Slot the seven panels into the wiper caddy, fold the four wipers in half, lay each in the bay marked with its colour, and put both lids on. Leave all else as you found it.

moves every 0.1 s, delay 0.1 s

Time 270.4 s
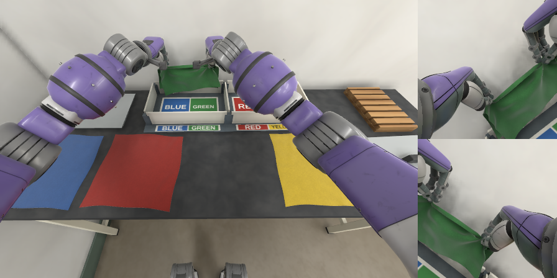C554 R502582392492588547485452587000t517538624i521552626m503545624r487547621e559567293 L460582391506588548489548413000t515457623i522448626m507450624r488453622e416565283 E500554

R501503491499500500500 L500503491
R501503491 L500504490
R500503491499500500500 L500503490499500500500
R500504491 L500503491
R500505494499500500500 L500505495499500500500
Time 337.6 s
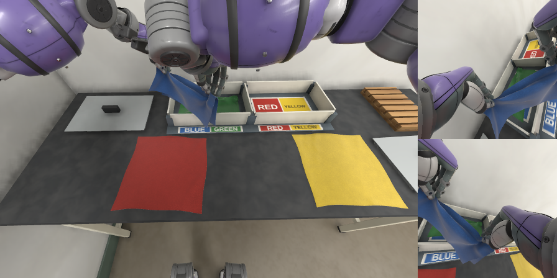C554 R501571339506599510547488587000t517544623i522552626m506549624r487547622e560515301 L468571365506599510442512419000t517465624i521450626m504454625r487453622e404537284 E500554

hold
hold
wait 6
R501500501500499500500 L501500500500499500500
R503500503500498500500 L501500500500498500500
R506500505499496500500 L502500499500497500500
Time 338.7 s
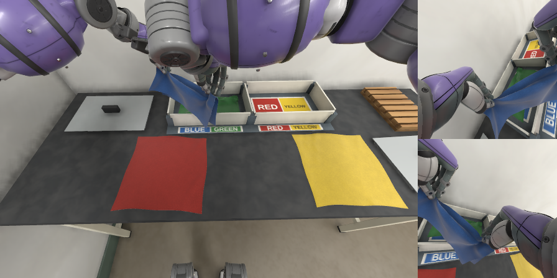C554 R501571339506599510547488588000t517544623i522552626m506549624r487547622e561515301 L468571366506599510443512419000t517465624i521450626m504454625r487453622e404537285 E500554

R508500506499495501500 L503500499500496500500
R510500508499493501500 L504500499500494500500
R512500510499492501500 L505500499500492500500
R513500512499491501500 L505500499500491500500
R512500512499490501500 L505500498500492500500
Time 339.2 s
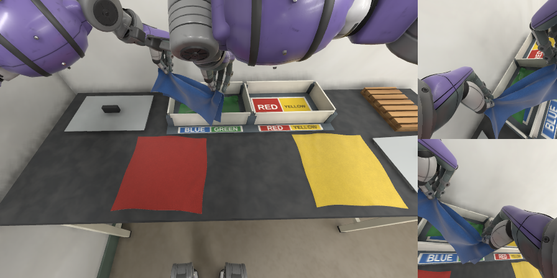C554 R506571343504599509537490592000t517544623i522552626m506549624r487547622e568515300 L470571365505599510451511414000t517465624i521450626m504454625r487453622e405537285 E500554

R512500512498490500500 L506500498500492500500
R513500512498490500500 L506500498500491499500
R513500512498490501500 L506500498500491500500
R513500512498490501500 L506500498500491500500
R512500512499490501500 L507500498500492500500
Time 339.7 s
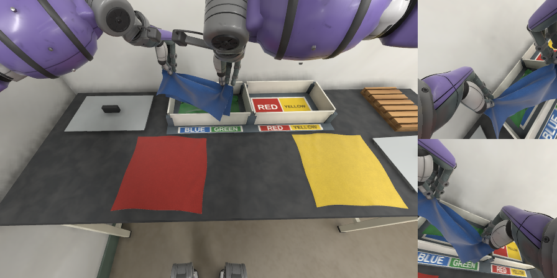C554 R512571349502600507521493598000t517544623i522552626m506550624r487547622e578517297 L473571364504599511465512407000t517465624i521450626m504454625r487453622e406537286 E500554

R511500513499490500500e513499495 L507500498500492500500
R511500513498491500500 L507500498500492500500
R511499513498491500500 L507500498500491500500
R511500512498490501500 L508500498500491500500
R510500513499490500500 L509500498500491500500
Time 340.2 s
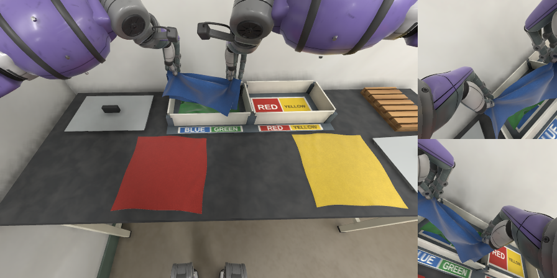C554 R517571354501600504506496600000t516544623i522552626m506550625r487547622e584517294 L476571363503599512477512403000t517465624i521450626m504454625r487453622e410537288 E500554

R510500513499490500500 L508499498501492500500
R509500512499491500500 L507499498501492500500e509496506
R508500510498492500500 L506500498500493501500
R506500508499494500500 L506500498500495501500
R505500506500496500500 L504500499500496500500
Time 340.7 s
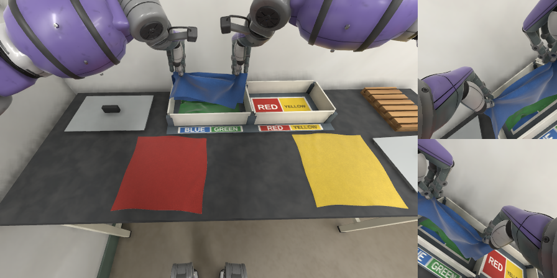C554 R523571361500600501487499599000t516544623i522551626m506550625r487547622e588519293 L480571362501599512493512401000t517464624i521450626m504454625r487453622e414536291 E500554

R503500504500497500500 L503500499500497500500
hold
hold
hold
hold
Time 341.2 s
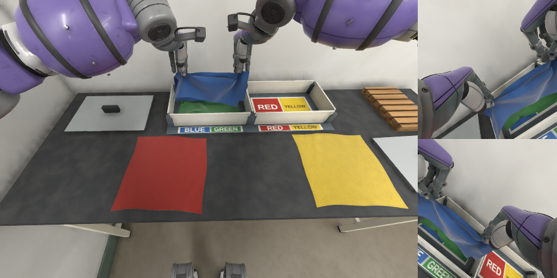C554 R524571363500600501483499598000t516544623i522551626m506550625r487547622e588520292 L481571362500599512498512401000t517464624i521450626m504454625r487453622e416536292 E500554

hold
hold
hold
hold
hold
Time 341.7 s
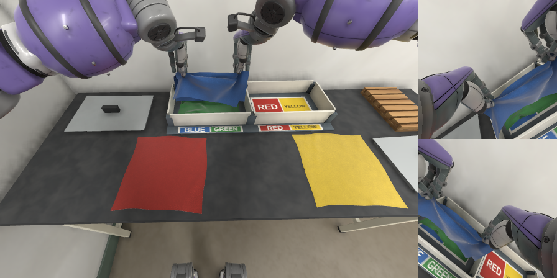C554 R524571363500600501483499599000t516544623i522551626m506550625r487547622e588520292 L481571362500599512497512401000t517464624i521450626m504454625r487453622e416536292 E500554

hold
R500501500 L500502500
R500503499499499500500 L500503500
R500506498 L500506499501500500500
R501508497 L500507499502501499500
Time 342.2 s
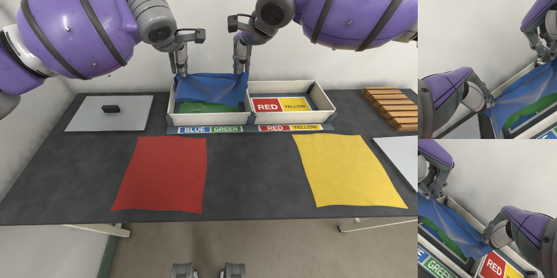C554 R524572363500600500482500598000t516544623i522551626m506550625r487547622e588520292 L481572362500599513497513401000t517464624i521450626m504454625r487453622e416537292 E500554

R500510496 L500510499502501499500
R500511496 L500511499502501500500
R500513496e502502499 L500514498503501500500
R501514495 L500514498503501500500
R500513496 L499514499502501500500
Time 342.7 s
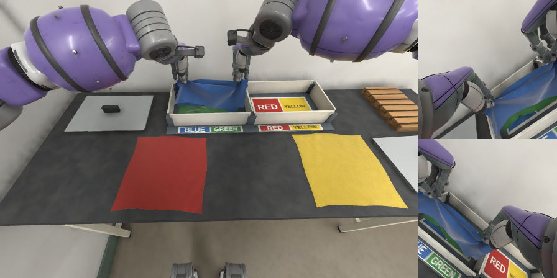C554 R524578361500600500482500598000t516544623i522551626m506550625r487547622e589522292 L482578361501599517496517402000t517464624i521450626m504454625r487453622e414540291 E500554

R500514497 L499514499502501500500
R500514498501500500500 L500513500
R500514499 L500514500501501500500
R500514501501499500500 L500513500
R500514502502499500500 L500513501500501500500
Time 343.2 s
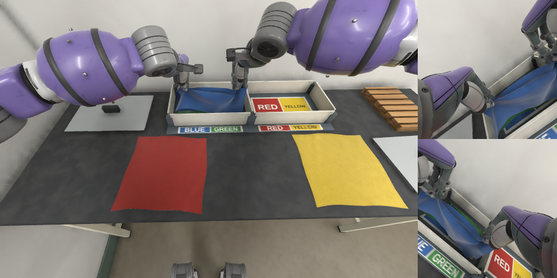C554 R524585360500600501482499598000t516544623i522551626m506550625r487547622e590525292 L481585361501598520494520402000t517464624i521450626m504454625r487453622e413544290 E500554

R500512504 L500512503e499502499
R500511506502500501500 L500511505500501500500
R500509509503500501500 L500509507
R500508510503500501500 L500509509501501500500
R500507511503500500500 L499508511
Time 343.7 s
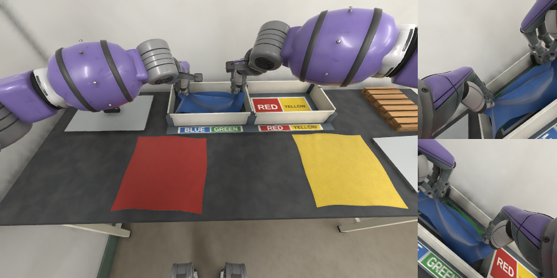C554 R524590362499600504482496598000t516544623i522551626m506550625r487547622e589529292 L481590363501598519493519402000t517464624i521450626m504454625r487453622e414546290 E500554

R500507512503500500500 L499508511
R500507513504500501500e495503503 L499507511
R500507512504500501500 L500507511501501500500
R500506512504500500500 L500507511
R500508511503500500500 L499508511
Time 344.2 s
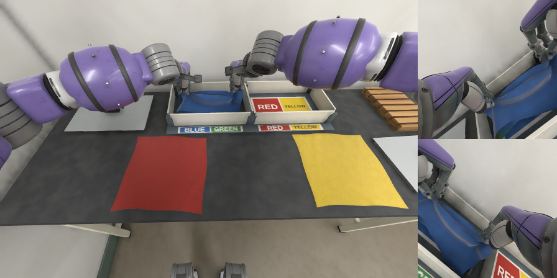C554 R524594369498599510482490598000t516544623i522551626m506550625r487547622e587531294 L481594369502598520492521402000t517464624i521450626m504454625r487453622e416548290 E500554

R500508511503500501500 L499509510501500499500
R500509510503500501500 L500509509
R500510509503500501500 L500510508501500500500
R500511508503500500500 L500511508
R500512508503500500500 L500512507501500500500
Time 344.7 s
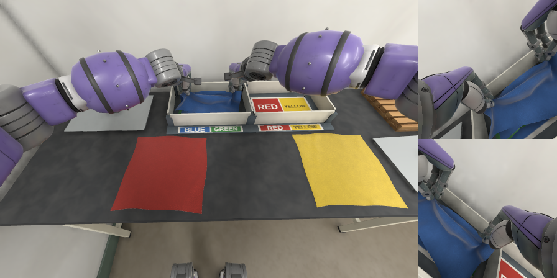C554 R523598374497599515482485597000t516544623i522551626m506550625r487547622e585535295 L481598374502598522491522403000t517464624i521450626m504454625r487453622e419551291 E500554

R500512507504500500500 L500511507502500500500
R500512507504500501500 L500512507e504503500
R500512507503500501500 L499512507501500500500
R500512508503500501500 L499511507501500500500
R500512507503500500500 L500512506501500500500
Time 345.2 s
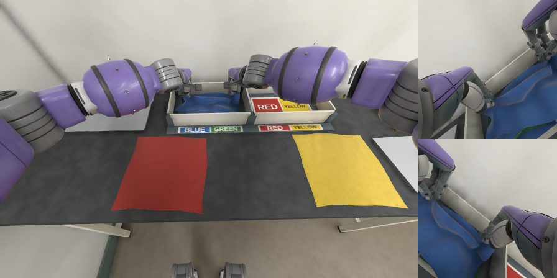C554 R523605379496598521482479596000t516544623i522551626m506550625r487547622e582540295 L481605378502597524491524403000t517464624i521450626m504454625r487453622e422553292 E500554

R500510506503500500500 L500509505
R500508504 L500507504501500500500
R500505504502500501500 L500505503
R500504503 L500504502
L500502501
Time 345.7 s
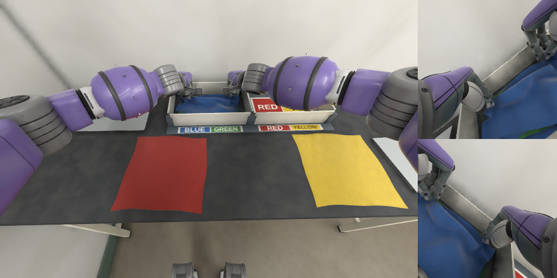C554 R523609381496597524482475595000t516544623i522551626m506550625r487547622e581545295 L481609380502597525491525404000t517465624i521450626m504454625r487453622e424556292 E500554

hold
L500500500
hold
R500500500
hold
Rt504531483 Lt502465483
Rt503522490i498486494m499495497r500503500 Lt501473489i498516492m501504496r500496500
Rt501503498i499499498m498504499r500510500 Lt499489496i499500498m500493499r500492500
Rt499490501i499509500m498511500r499516502 Lt498502500i500488501m500486500r500488500
Rt499487502i499511500m499511501r500511500 Lt497505501i500487501m500486501r500492500
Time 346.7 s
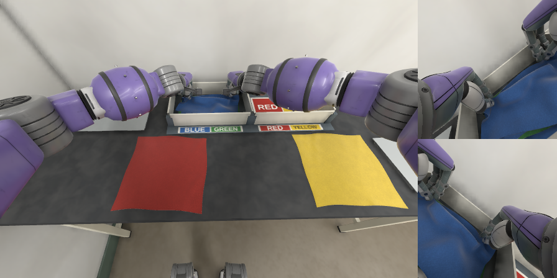C554 R523609382495597525482475595000t515544622i523553626m505553624r487554622e580545295 L481609380502597525491525404000t517462623i521447626m504449625r487448622e424556292 E500554

Rt500487502i498509499m499508501 Lt497508502i500491500m500490501r500492500
Rt500495501i499504500m500503501 Lt499504501i500498499m500497500
Ri499500500 Lr500497500
Rt500501500i500499500m500499500
Li500501500
hold
R500497499 L500497500
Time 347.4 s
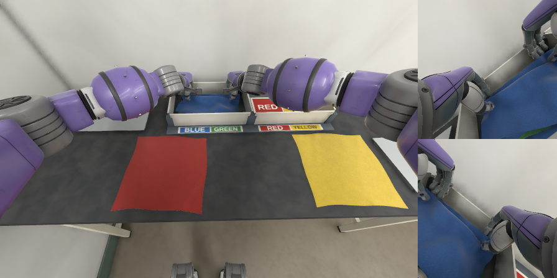C554 R523609382495597525482475595015t515532625i521562625m504562625r487562622e580545295 L481609380502597525491525404016t515468625i521438625m504438625r487438622e424556292 E500554

R500493499 L500493499
R500487498499501500500e503489501 L500488498
R500484495e504486501 L500484496499500500500
R500483493496500499500 L500482494497500500500
R500483492494500499500 L500481492495500500500
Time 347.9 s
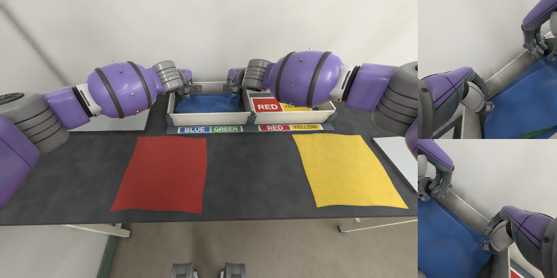C554 R523605381496597524483475595015t515532625i521562625m504562625r487562622e582542295 L481605379502597524491525403015t515468625i521438625m504438625r487438622e423554292 E500554

R500484491493500499500 L501484491493500501500
R500485491493500499500 L500485492492500501500
R500488493494500499500 L501488493494500500500
R500492496496500499500 L500492495496500500500
R499496498
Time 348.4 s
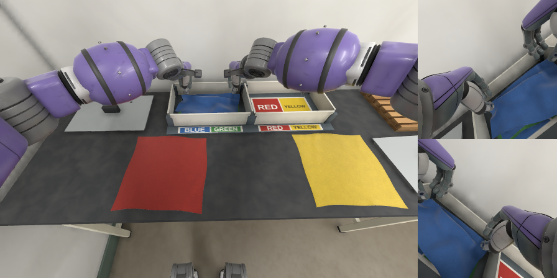C554 R524597376497599514483486597015t515532625i521562625m504562625r487562622e583535296 L481597375502599514491514401015t515468625i521438625m504438625r487438622e421548293 E500554

R499498499499500500500
hold
hold
R500502499 L500502500499500500500
R500504497499500500500 L499504499
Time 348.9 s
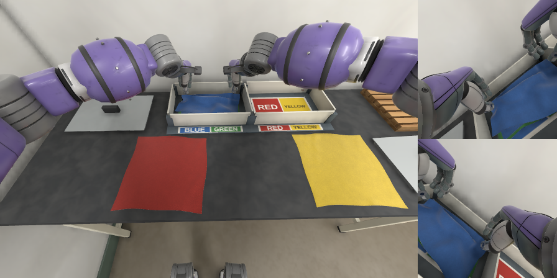C554 R523596375498599512483488598015t515532625i521562625m504562625r487562622e583534296 L481596374502599512491512401015t515468625i521438625m504438625r487438622e421548293 E500554

R499507495498500499500 L498507498498500500500e500498501
R498509493497500499500 L497510497497500501500
R496512491496500499500 L496512496495500501500
R496514490496500499500 L496514496495500501500
R497515490496500499500 L496515496496500500500
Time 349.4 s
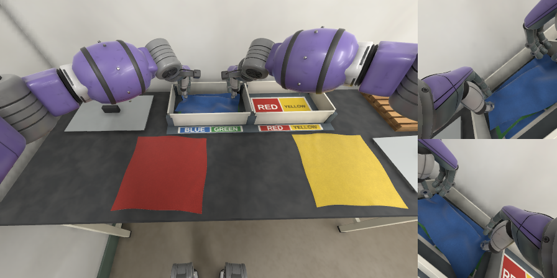C554 R522601372499600507483493598015t515532625i521562625m504562625r487562622e582535296 L479601373501600507491507401015t515468625i521438625m504438625r487438622e422548293 E500554

R498516490496500500500 L496516497496500500500
R498516492497500500500e499504500 L497516498
R498516495e497504501 L499516499
R499515496 L500515499
R500513497 L500513499
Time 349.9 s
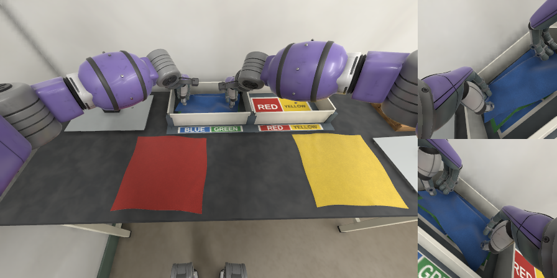C554 R521608368500600502482498598015t515532625i521562625m504562625r487562622e581537296 L478608371500600502491502400015t515468625i521438625m504438625r487438622e422551293 E500554

R500510498 L500509500
R500507500 L500506500
L500503500
hold
hold
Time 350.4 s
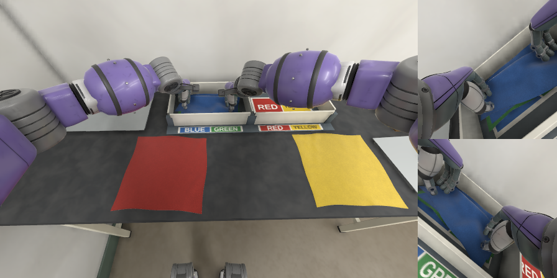C554 R521613367500600502482498598015t515532625i521562625m504562625r487562622e581540296 L478613371500600502491502400015t515468625i521438625m504438625r487438622e423553292 E500554

R500500499
hold
R500501500 L500501500
R500502500 L500502500
R500502500
R500502500 L500502500
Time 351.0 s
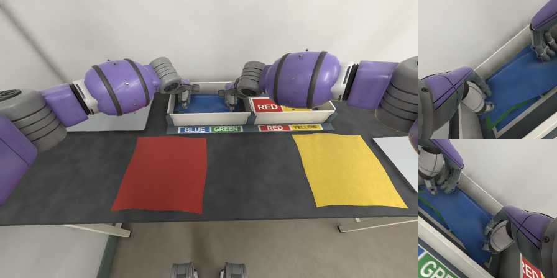C554 R521613367500600502483498598015t515532625i521562625m504562625r487562622e581540296 L478613371500600502491502400015t515468625i521438625m504438625r487438622e423553292 E500554

hold
R500501500
R500501500 L500501500
R500502500
L500502500
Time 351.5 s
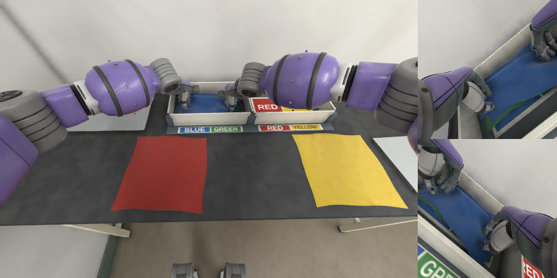C554 R521614367500600502483498598015t515532625i521562625m504562625r487562622e581541296 L478614371500600502491502400015t515468625i521438625m504438625r487438622e423553292 E500554

R500501500
R500501500 L500502500
hold
Lm500500501
hold
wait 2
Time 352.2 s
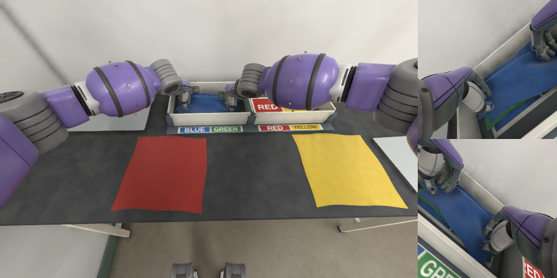C554 R521614367500600502482498598015t515532624i521562625m504562625r487562622e581541296 L478614371500600503491503400015t515468625i521438625m504439625r487438622e423554292 E500554

R500501501 L500501500499500500500
R500501502500499500500
R501502502 L501501499m499500500
R502502503500499500500 L502501497500499500500
R503501504500498500500 L503501496500498500500
R504501505 L503501496500498500500
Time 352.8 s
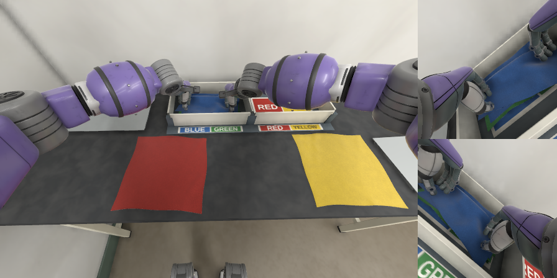C554 R522615368500600502481498598015t515532624i521562625m504562625r487562622e581541296 L479614371500600502492502400015t515468625i521438625m503439625r487438622e423554292 E500554

R504502506500498500500 L504501496500498500500
R504501506500498500500 L504501496500498500500m501499500
R504501506500498500500 L504501495500498500500
R504501506500498500500 L504501496500498500500
R503502505500498500500t501500500 L504501496500498500500
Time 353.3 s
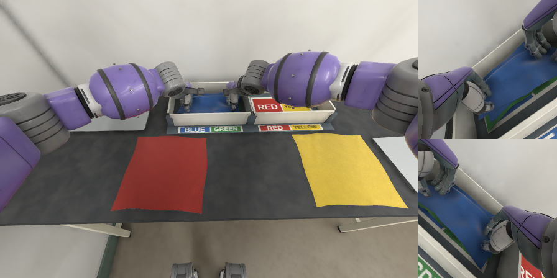C554 R523615371499600502477498597015t515532624i521562625m504562625r487562622e580541296 L480614368500600502496502400015t515468625i521438625m504438625r487438622e424555292 E500554

R503501505500498500500 L504501496499498500500
R502501503500498500500 L503501497m500500501
R502501503 L502501499500499500500
Rt499500500 L501502499
hold
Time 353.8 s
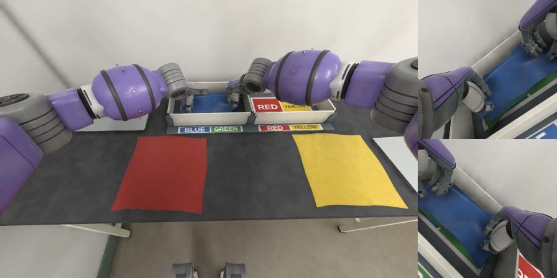C554 R525615372499600502474498597015t516532624i521562625m504562625r487562622e580541296 L482614367500600502498502400015t515468625i521438625m504439625r487438622e424555292 E500554

hold
hold
R500499501 L500498501
R501495501 L500493501m500499501
R501491501 L500488502m500499500
R500489500 L500485503
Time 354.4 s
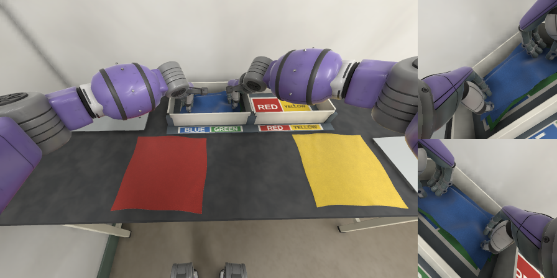C554 R525613373499600502475498597015t515532624i521562625m504562625r487562622e580541296 L482613367500600502498502400015t515468625i521438625m504438626r487438622e424555292 E500554

R499490499 L500485503
R500492500 L500489502
R500495500 L500494501
Lm500501500
hold
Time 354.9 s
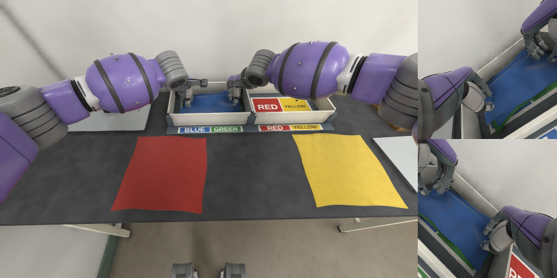C554 R525609372499600502475498597015t515532624i521562625m504562625r487562622e581539296 L482607368500600502498502400015t515468625i521438625m504438626r487438622e424552293 E500554

hold
Rt500494500i500505500m500506500r500506500
Rt500489500i500511500m500511500r501510500
Rt500484500i500515500m500515500r501512500
Rt500483500i500517500m500517500r500515500
Rt500485500i500515500m500515500r500513500
